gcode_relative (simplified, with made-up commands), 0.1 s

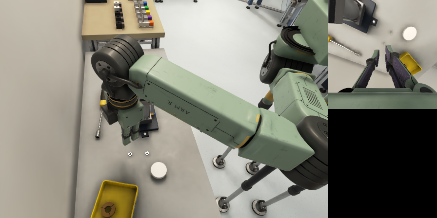R 666 244 122, 0 -1 -100, -68 73 0, 16. Base. Camera 575 513 584, 1 -63 -78, -99 -11 8

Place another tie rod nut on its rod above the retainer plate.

G91 G1 X0.2 Y0.7 Z-20.4 A-0.1 B0.1 C-1.7 S15.7
